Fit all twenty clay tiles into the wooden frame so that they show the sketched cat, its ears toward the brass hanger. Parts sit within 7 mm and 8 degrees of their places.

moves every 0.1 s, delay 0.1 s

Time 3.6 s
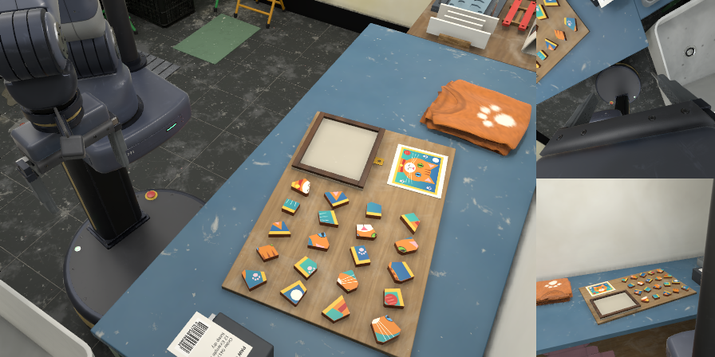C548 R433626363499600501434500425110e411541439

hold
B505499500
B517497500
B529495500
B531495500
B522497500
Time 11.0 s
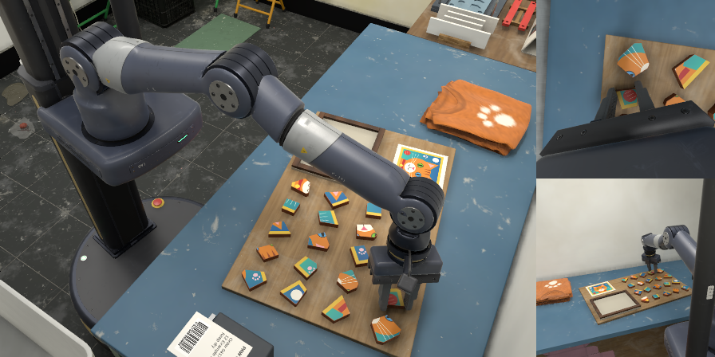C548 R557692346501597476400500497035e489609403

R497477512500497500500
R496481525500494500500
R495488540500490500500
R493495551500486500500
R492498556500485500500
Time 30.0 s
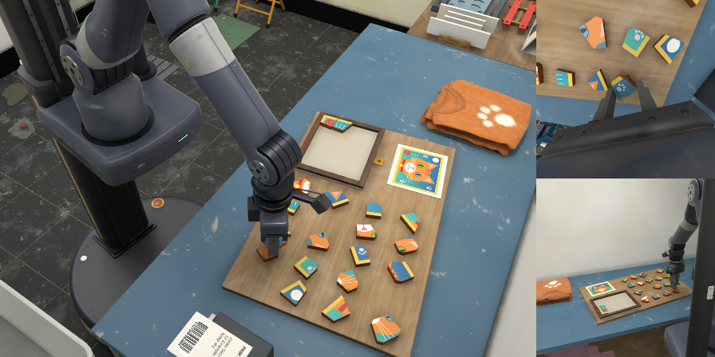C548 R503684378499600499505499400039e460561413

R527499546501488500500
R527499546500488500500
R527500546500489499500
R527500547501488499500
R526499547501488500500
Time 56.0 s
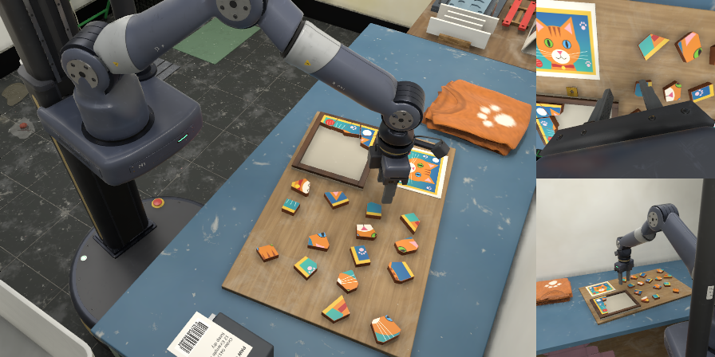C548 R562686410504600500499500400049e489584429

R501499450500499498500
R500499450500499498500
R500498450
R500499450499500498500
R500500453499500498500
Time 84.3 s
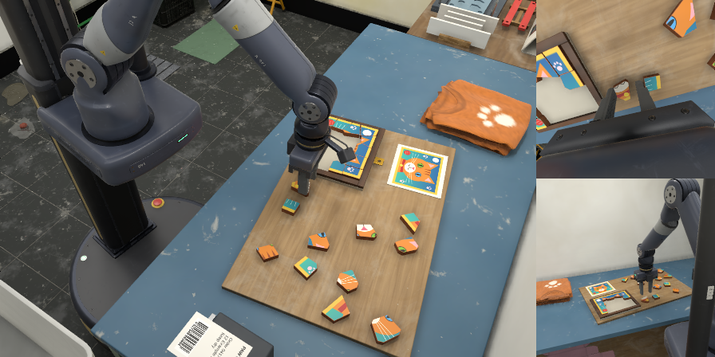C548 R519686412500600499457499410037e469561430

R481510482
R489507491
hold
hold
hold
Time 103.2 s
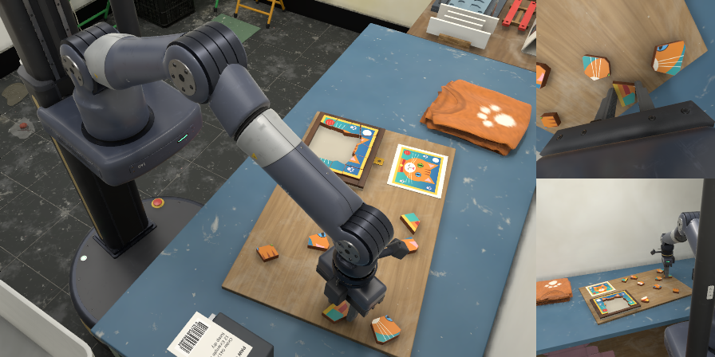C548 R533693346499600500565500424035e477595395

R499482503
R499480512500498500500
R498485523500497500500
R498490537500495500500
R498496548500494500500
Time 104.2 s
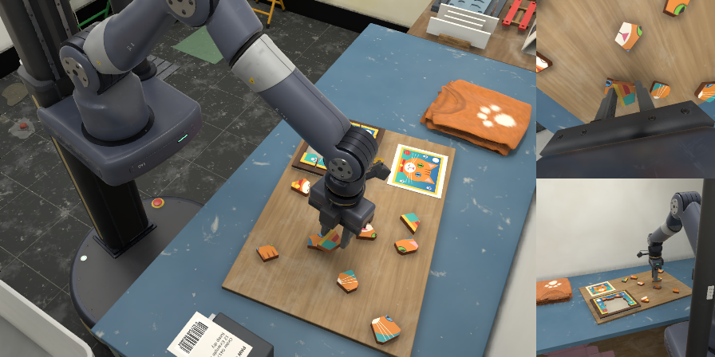C548 R532685381500600499576500435035e475574413

R497499553500494500500
R497499552501493500500
R496499552501493500500
R497499553500493500500
R497499552500493500500
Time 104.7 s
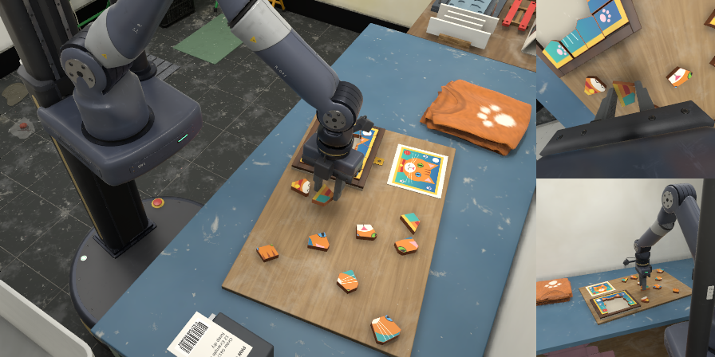C548 R530685410500600499584500445035e475566428

R497499553501493500500
R497499552501493500500
R497499553501493500500
R496500550501494500500
R497503541500495500500
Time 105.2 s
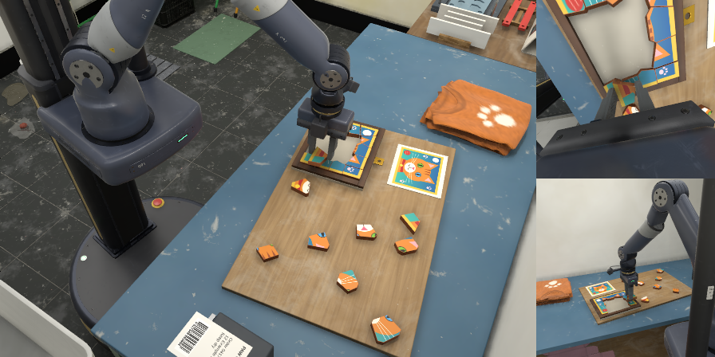C548 R529685439500600499590500457035e474563443

R498506528500496500500
R499504514
R499501504
hold
hold
hold
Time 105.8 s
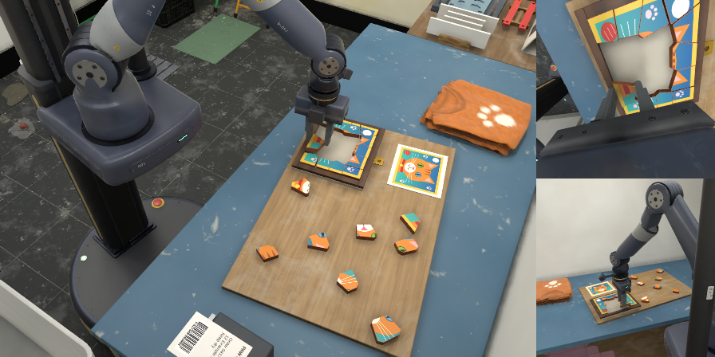C548 R529687449499600499592500461035e475563450

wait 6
R498501499500499500500
R498502499
R498504500
R499505500
R498506499
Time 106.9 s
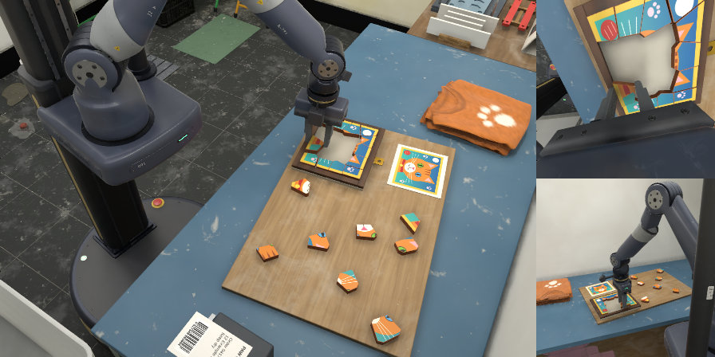C548 R528688449499600499592500462035e476564450

R497505499
R498503499
R499502500
hold
hold
R499500500500500500510
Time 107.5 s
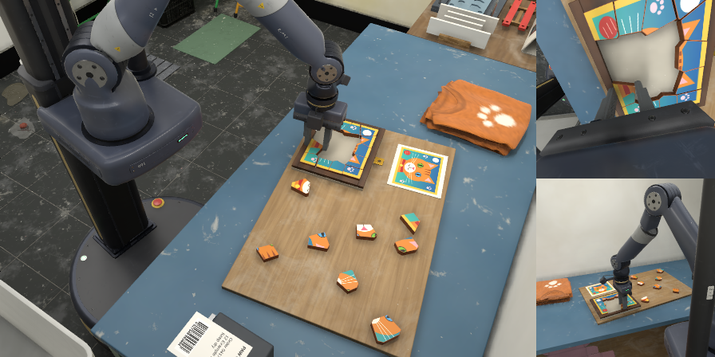C548 R528691449499600499592500462035e477565450

R499500500500500500504
hold
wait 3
R499494499
R498490498500500500511
R495489490500498500500
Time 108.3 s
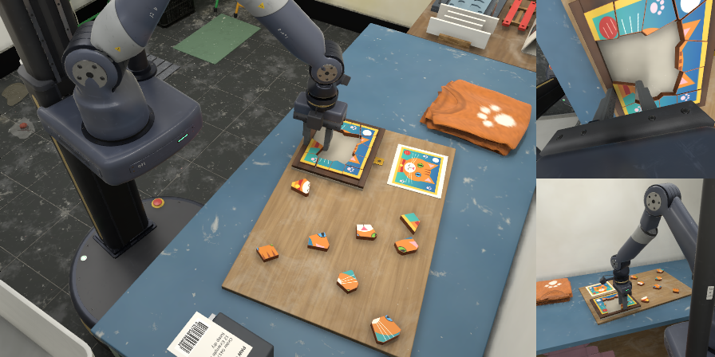C548 R528690449499600499592500462039e477564450

R492491480500496500500
R488495468500494500500
R485498460500492500500
R483499456500491500500
R484500457500491500500
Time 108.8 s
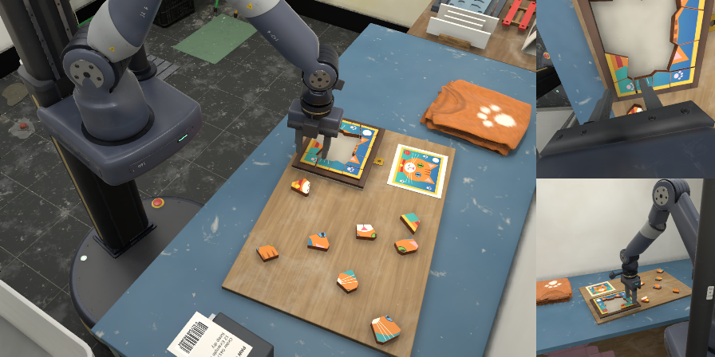C548 R523686436499600499596501470050e472561443

R487505464500492500500
R491509474500495500500
R495507487499498500500
hold
hold
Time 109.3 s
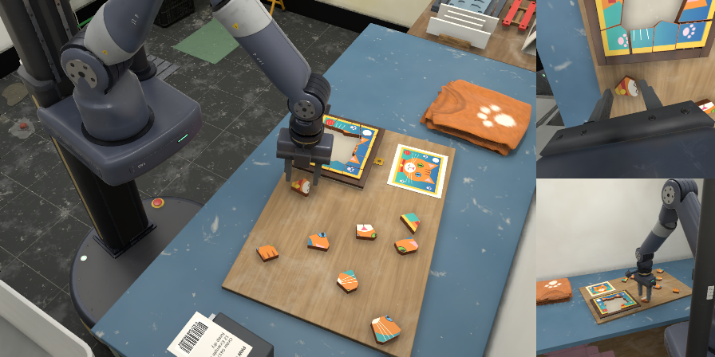C548 R518689420499600500598501482050e471562433

hold
hold
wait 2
R498504501
R498507501
R498507501
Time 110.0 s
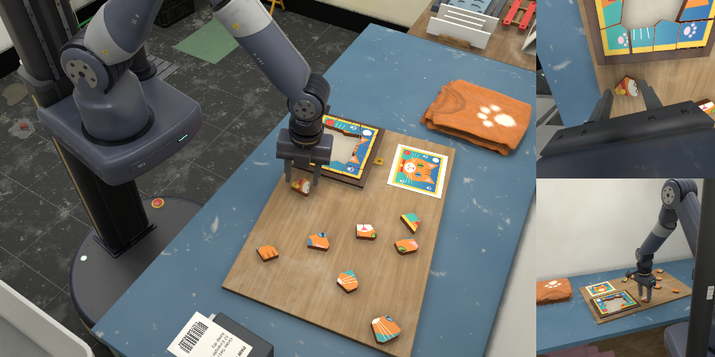C548 R518690420499600499598501482050e472562434

R499505500
R499503500
hold
hold
R499500500500500500488
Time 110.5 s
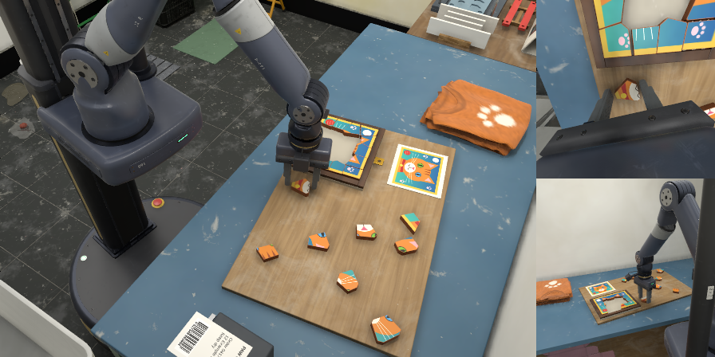C548 R518693420499600499598501482050e473563433

hold
hold
hold
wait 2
R498490499
R499481501
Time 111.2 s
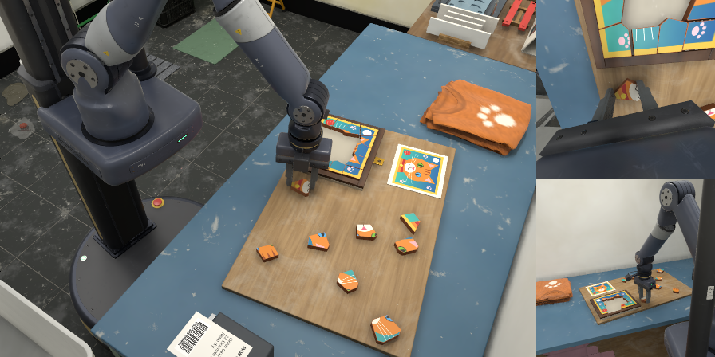C548 R518693420499600499598501482041e473564433

R502480509500501499500
R507485518500503500500
R511492529501505500500
R515497537501506500500
R516499540500507500500
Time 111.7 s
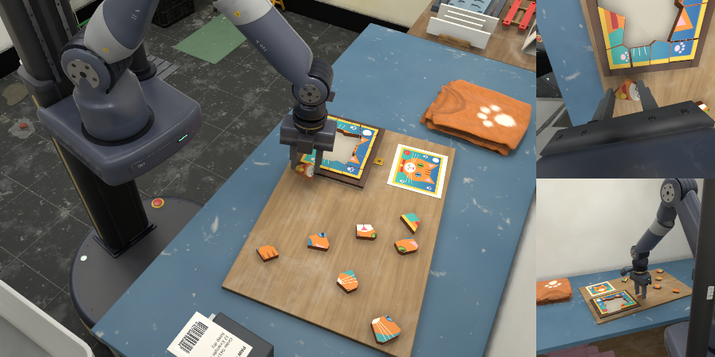C548 R520685426499600499598501479041e470560438

R516499541500507500500
R517499541501507499500
R516500539501506499500
R512504532501505500500
R508506523500504500500
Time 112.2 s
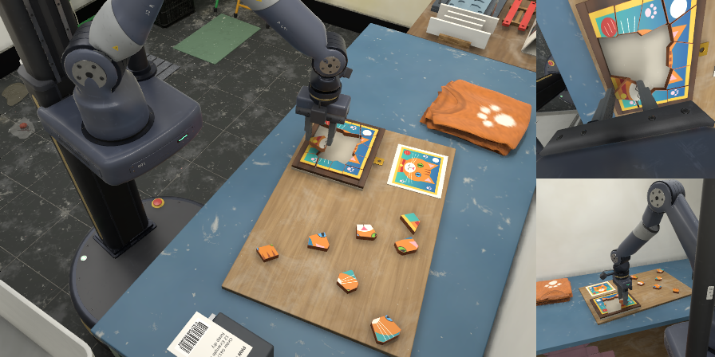C548 R530685450500600499594500465041e475563450

R504504511
hold
hold
hold
hold
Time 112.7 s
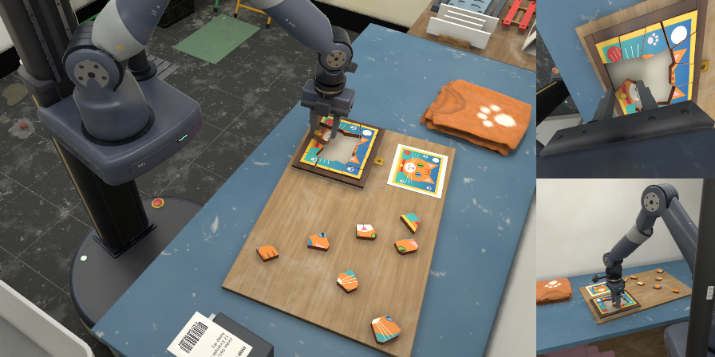C548 R533687456499600499592500462041e477565453

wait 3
R499501500
R498502500
R498504500
R499506500
R498506500
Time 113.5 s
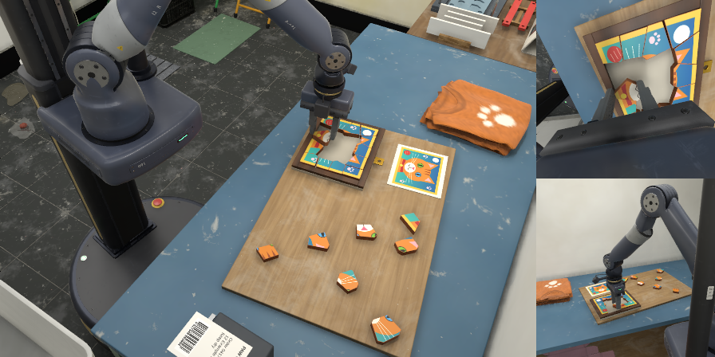C548 R532689456499600499592500462041e477565454

R497505500
hold
R498501500
hold
R499500499
hold
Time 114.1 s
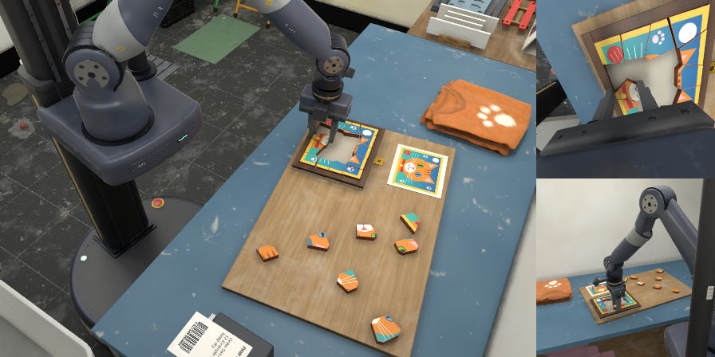C548 R532691456499600499593500462041e479566454

hold
R499499500500500500510
R499499500500500500504
hold
hold
hold
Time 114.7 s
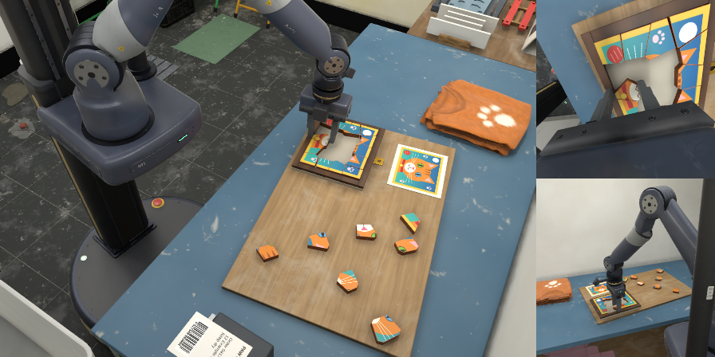C548 R532691456499600499592500462045e479567454

hold
R499495500
R500490498500501500503
R506489490
R513490479500501500500
R521494466500503500500
R528498457500504499500
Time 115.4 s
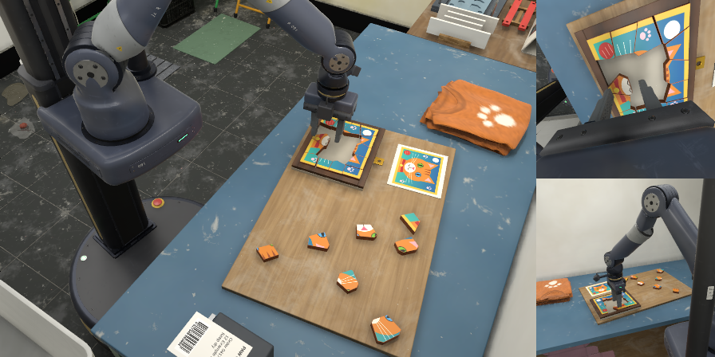C548 R535687451499600499592501461048e478566451

R531500453500504499500
R530499454500503500500
R531499453500503500500
R531500453500504499500
R531500453500504499500
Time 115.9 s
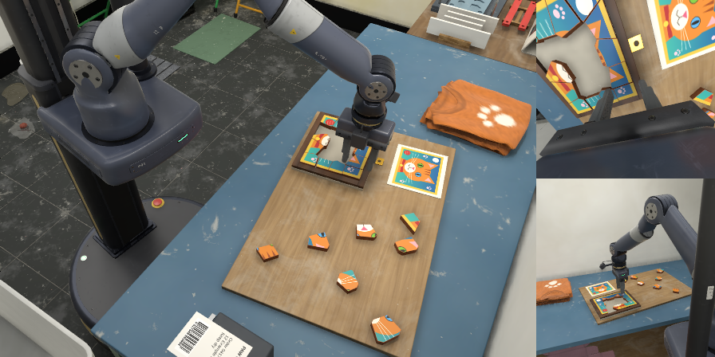C548 R552686427499600500589501455048e486576438

R530499453499504500500
R530499453499504500500
R530500455500504499500
R524505463500503499500
R516509475
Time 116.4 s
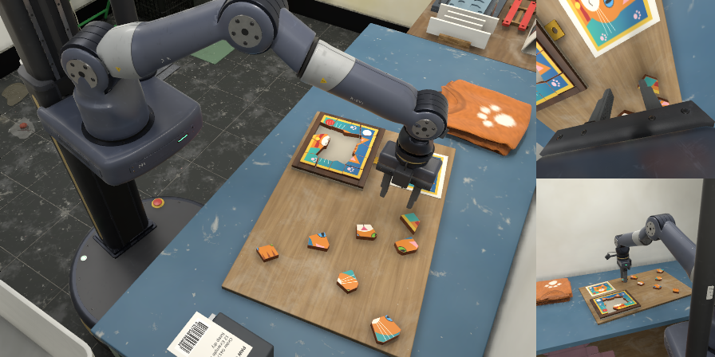C548 R567686404499600500586501449048e494597425

R508506487499501499500
R502501496
hold
hold
R500503500
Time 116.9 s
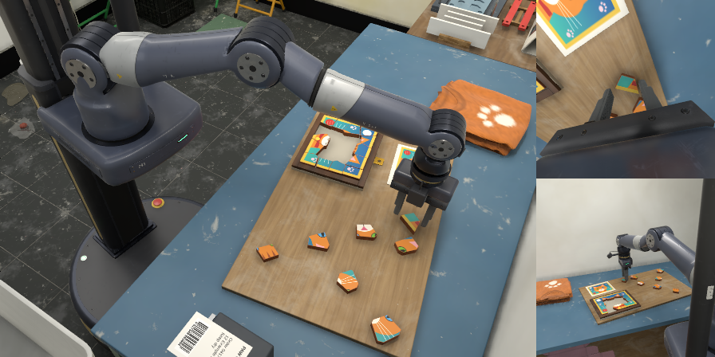C548 R574689395499600500584500446048e497608422

R500506500
R499506500
R499504500
R499503500
hold
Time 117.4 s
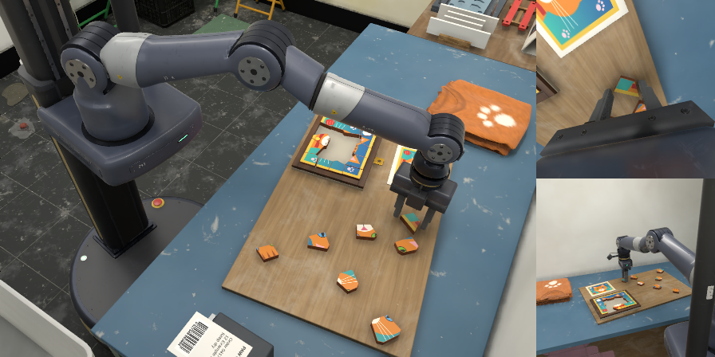C548 R574692395499600499584500446048e497610421

hold
R498499500500500500489
hold
hold
hold
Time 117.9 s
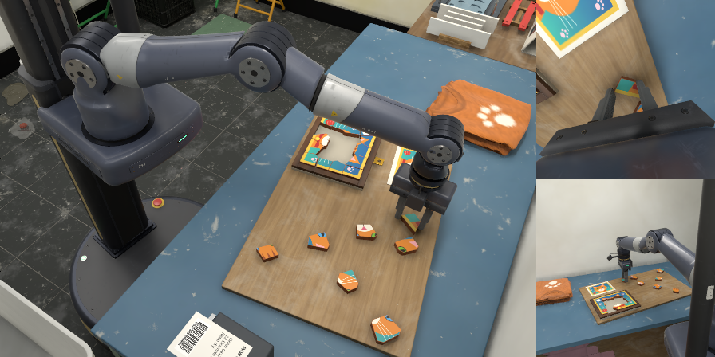C548 R574693395499600499584500446041e497610421

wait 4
R498498500
hold
hold
R499499500
hold
R499497500
R499490500
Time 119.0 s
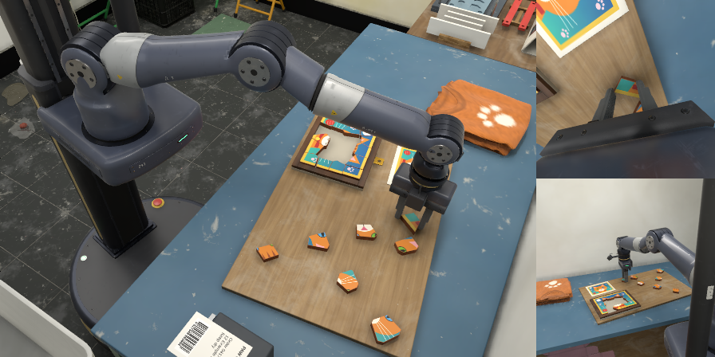C548 R574692395499600499584500446040e497610421

R498482502
R493480510500503500500
R487484520500507500500
R480490532500511500500
R474496541501514500500
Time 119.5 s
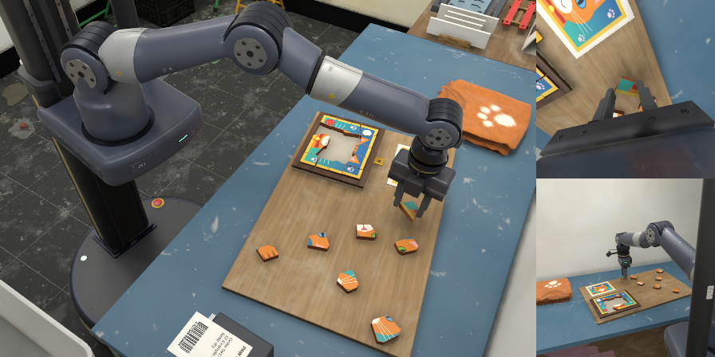C548 R571685399499600499581500442040e495600424

R472498545501516500500
R472499545500516500500
R472499545500516500500
R472499546500516500500
R472499545501515500500
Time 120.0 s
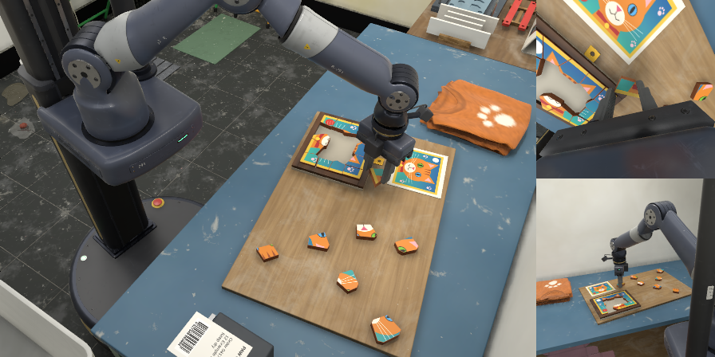C548 R559685420500600499564500423040e488579436

R472498545501515500500
R472498545500516500500
R472499545500516501500
R472499545501516501500
R474500543501515500500
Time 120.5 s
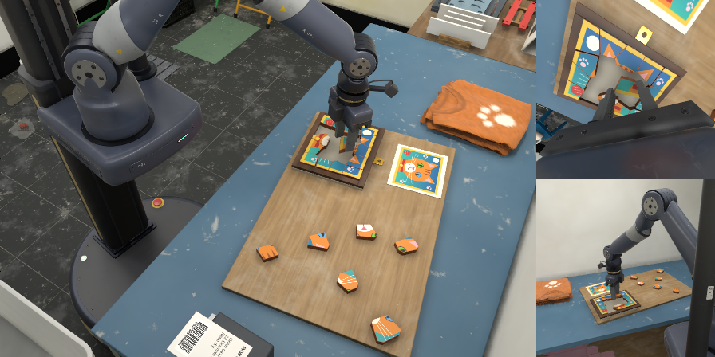C548 R542685448500600499535499406040e480568449

R478503535501512500500
R484506525500508500500
R491505513500505500500
R497501504
hold
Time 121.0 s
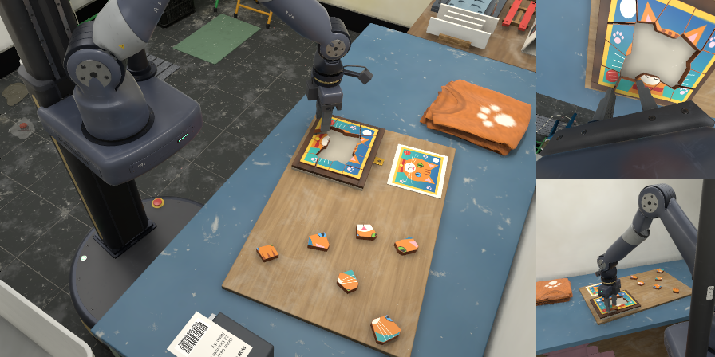C548 R532687464500600499516499401040e476565458

hold
hold
hold
R500500499
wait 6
R499500500
R499502500500499500500
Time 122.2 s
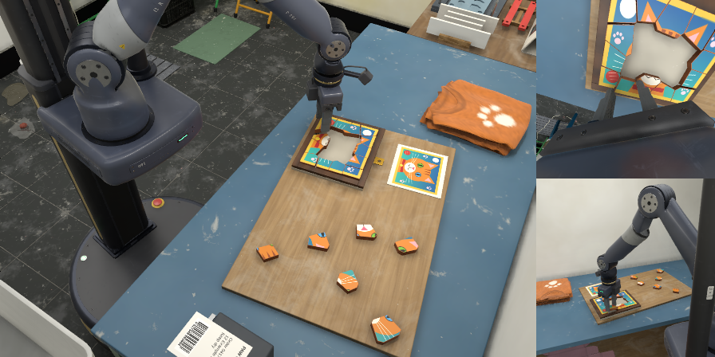C548 R533687464500600499516499401040e477565458

R499504500
R499506499
R499505500
R498503500
hold
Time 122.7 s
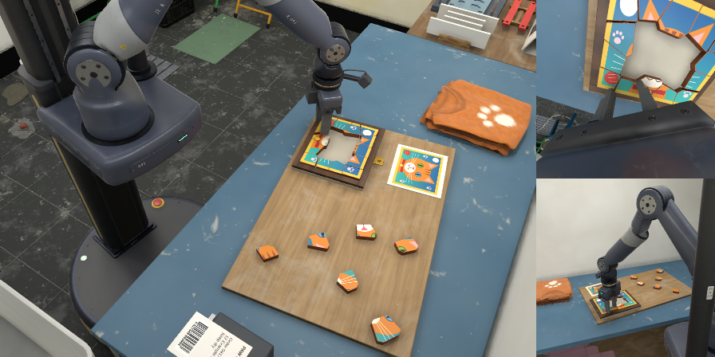C548 R533689464500600499517499401040e478566458

R499500500
hold
hold
R499499500500500500504
hold
hold
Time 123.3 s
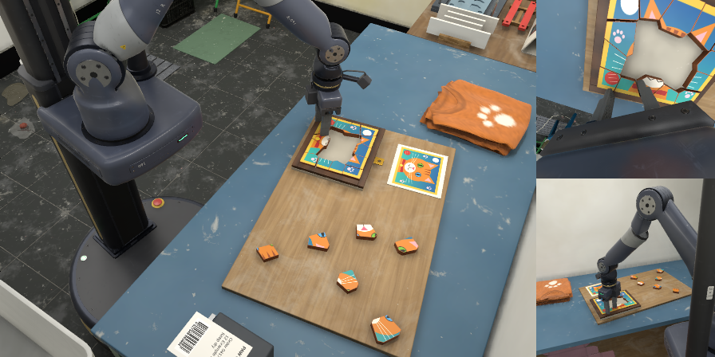C548 R532690464500600499517499401044e478567458

hold
R499494499
R499490498500501500500
R500491488500505500500
R500494476500509500500
R501497462501515500500
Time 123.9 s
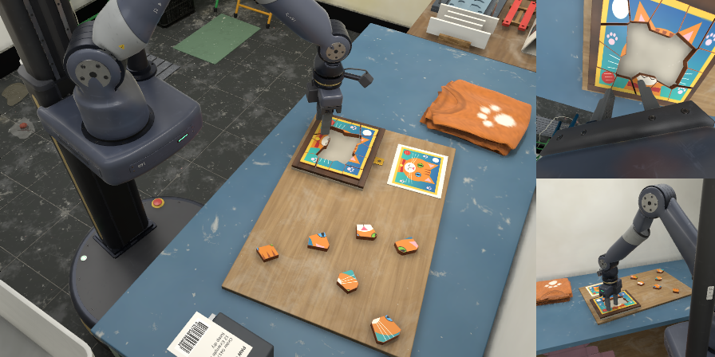C548 R533687462500600499514499401044e477565457

R501498452501519500500
R501499447500521500500
R501500446499522500500
R501500447499521500500
R501499447500521500500
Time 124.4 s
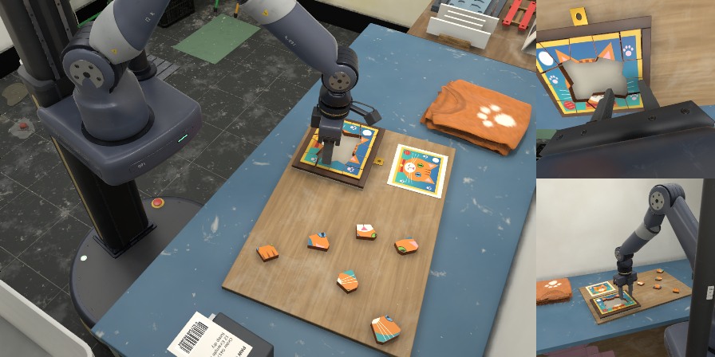C548 R534686434499600500475500403044e477565443

R501499446500522499500
R501500446499521499500
R501499447499521500500
R501499447500521500500
R501499447500521500500
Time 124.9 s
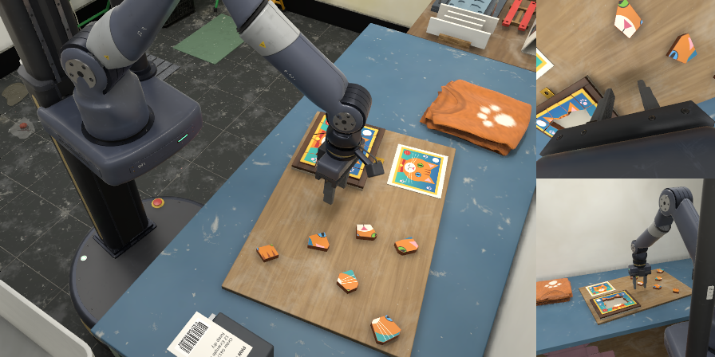C548 R535686405500600500439500421044e477569428

R501500447500521500500
R501499447499521500500
R501499447499521500500
R501499447500521500500
R501500450500521499500
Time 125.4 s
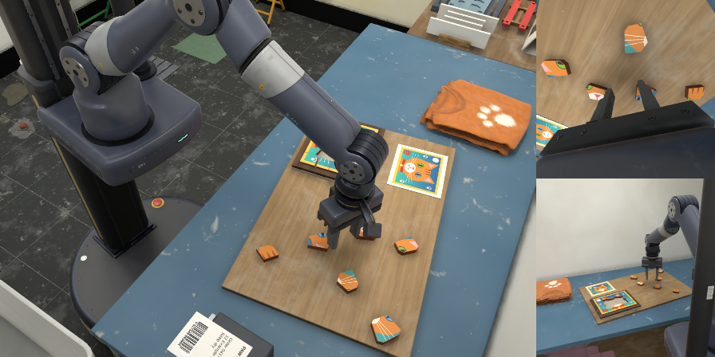C548 R536686376499600500412499452044e478577413

R501505459499517499500
R500509471499512500500
R500507485
R499502495500502500500
hold
